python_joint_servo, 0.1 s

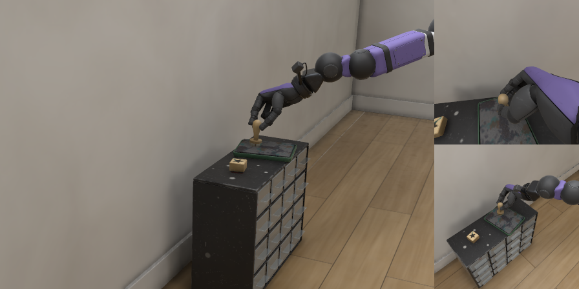R joints -40 4 77 23 -31 57, 465 293 375, 26 56 -79, 91 -42 0, 18, tips 15 27 122, 24 60 122, 6 60 122, -8 29 66, -17 31 58. Torso joints 22. Camera -88 1806 831, 38 -87 -31, -91 -41 3
arm.servo_j([-0.704, 0.065, 1.342, 0.408, -0.536, 0.999])
arm.gripper.move(0.018)
arm.move_thumb(0.015, 0.027, 0.122)
arm.move_index(0.024, 0.060, 0.122)
arm.move_middle(0.006, 0.060, 0.122)
arm.move_ring(-0.008, 0.029, 0.066)
arm.move_little(-0.017, 0.031, 0.058)
torso.move(0.022)

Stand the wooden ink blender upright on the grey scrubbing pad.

arm.servo_j([-0.704, 0.064, 1.344, 0.409, -0.538, 0.998])
arm.gripper.move(0.003)
arm.move_thumb(0.015, 0.031, 0.121)
arm.move_index(0.023, 0.058, 0.122)
arm.move_middle(0.006, 0.058, 0.122)
arm.move_ring(-0.008, 0.029, 0.064)
arm.move_little(-0.017, 0.031, 0.059)
